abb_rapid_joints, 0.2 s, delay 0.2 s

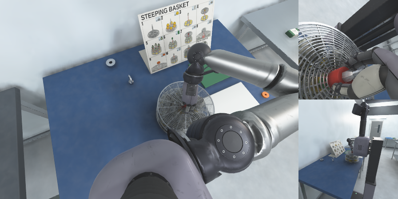R joints 97 99 75 138 -62 -97 -108, 211 -241 157, 1 0 -100, -85 53 -1, 25, tips 14 21 105, 21 58 106, 6 59 105, -9 36 47. Torso joints 847. Base. Head -24 67. Camera 103 -26 646, 36 -16 -92, -41 -91 0
MoveAbsJ [97.1,99.0,74.9,137.5,-62.2,-97.5,-108.2], vmax, fine, tool0;
g_MoveTo 25.2;
Set_thumb [14.0,20.5,104.7];
Set_index [20.7,58.0,105.7];
Set_middle [5.8,58.6,105.2];
Set_ring [-9.1,35.9,46.9];
Set_torso [847.5];
Set_base [0.0,0.0,0.0];
Set_head [-23.9,67.1];

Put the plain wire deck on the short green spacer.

MoveAbsJ [97.1,98.9,74.9,137.5,-62.2,-97.4,-108.2], vmax, fine, tool0;
g_MoveTo 33.3;
Set_thumb [14.1,15.7,104.1];
Set_index [20.9,63.2,105.0];
Set_middle [5.8,63.8,104.7];
Set_ring [-9.1,35.9,46.8];
